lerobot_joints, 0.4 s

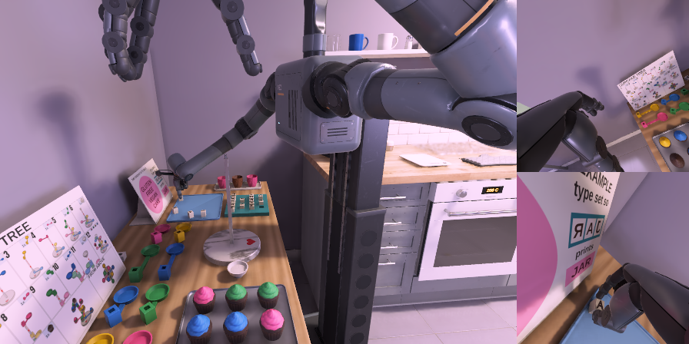R joints 17 54 -42 74 23 -78 119, 507 -536 37, 0 0 -100, -2 -100 0, 9, tips 17 28 124, 25 63 125, 6 44 75, -13 40 67. L joints -23 81 67 122 95 -97 20, 391 463 571, 0 0 -100, -100 0 0, 96, tips 17 13 122, 29 -106 123, 6 -107 125, -18 -107 121. Torso joints 791. Base. Camera 395 752 549, -21 -93 -31, -97 23 -3
{"right_j1.pos": 17.2, "right_j2.pos": 54.0, "right_j3.pos": -42.0, "right_j4.pos": 74.4, "right_j5.pos": 23.5, "right_j6.pos": -77.9, "right_j7.pos": 118.6, "right_grip.pos": 9, "right_thumb_x.pos": 16.6, "right_thumb_y.pos": 28.1, "right_thumb_z.pos": 123.5, "right_index_x.pos": 24.9, "right_index_y.pos": 62.9, "right_index_z.pos": 125.3, "right_middle_x.pos": 5.6, "right_middle_y.pos": 43.8, "right_middle_z.pos": 74.8, "right_ring_x.pos": -13.1, "right_ring_y.pos": 40.3, "right_ring_z.pos": 66.7, "left_j1.pos": -23.2, "left_j2.pos": 81.3, "left_j3.pos": 66.7, "left_j4.pos": 121.9, "left_j5.pos": 94.8, "left_j6.pos": -96.5, "left_j7.pos": 20.2, "left_grip.pos": 100, "left_thumb_x.pos": 16.9, "left_thumb_y.pos": 12.7, "left_thumb_z.pos": 121.9, "left_index_x.pos": 29.1, "left_index_y.pos": -106.0, "left_index_z.pos": 123.5, "left_middle_x.pos": 5.6, "left_middle_y.pos": -106.9, "left_middle_z.pos": 124.6, "left_ring_x.pos": -18.0, "left_ring_y.pos": -107.0, "left_ring_z.pos": 121.0, "t1.pos": 790.7, "forward.pos": 0.0, "left.pos": 0.0, "turn_left.pos": 0.0}

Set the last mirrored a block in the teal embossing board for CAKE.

{"right_j1.pos": 17.4, "right_j2.pos": 53.5, "right_j3.pos": -42.3, "right_j4.pos": 73.6, "right_j5.pos": 23.2, "right_j6.pos": -77.3, "right_j7.pos": 118.7, "right_grip.pos": 0, "right_thumb_x.pos": 17.3, "right_thumb_y.pos": 35.5, "right_thumb_z.pos": 121.8, "right_index_x.pos": 24.2, "right_index_y.pos": 54.0, "right_index_z.pos": 122.6, "right_middle_x.pos": 5.6, "right_middle_y.pos": 43.8, "right_middle_z.pos": 72.8, "right_ring_x.pos": -13.1, "right_ring_y.pos": 40.3, "right_ring_z.pos": 64.7, "left_j1.pos": -23.2, "left_j2.pos": 81.3, "left_j3.pos": 66.7, "left_j4.pos": 121.9, "left_j5.pos": 94.8, "left_j6.pos": -96.5, "left_j7.pos": 20.2, "left_grip.pos": 100, "left_thumb_x.pos": 16.9, "left_thumb_y.pos": 12.7, "left_thumb_z.pos": 121.9, "left_index_x.pos": 29.1, "left_index_y.pos": -106.0, "left_index_z.pos": 123.5, "left_middle_x.pos": 5.6, "left_middle_y.pos": -106.9, "left_middle_z.pos": 124.6, "left_ring_x.pos": -18.0, "left_ring_y.pos": -107.0, "left_ring_z.pos": 121.0, "t1.pos": 790.8, "forward.pos": 0.0, "left.pos": -0.1, "turn_left.pos": 0.0}
